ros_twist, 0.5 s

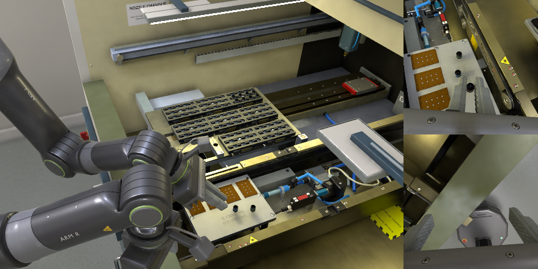R 596 65 1035, 0 0 -100, 0 -100 0, 110. L 633 296 990, 66 25 -71, 36 -93 0, 11. Camera 780 -203 1618, -28 71 -64, 93 38 1

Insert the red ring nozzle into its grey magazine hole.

right_twist: {linear: {x: 0.001, y: 0.001, z: 0.000}, angular: {x: 0.00, y: 0.00, z: 0.00}}
right_gripper: {position: 0.110}
left_twist: {linear: {x: 0.071, y: 0.226, z: 0.006}, angular: {x: -0.01, y: 0.00, z: 0.22}}
left_gripper: {position: 0.000}
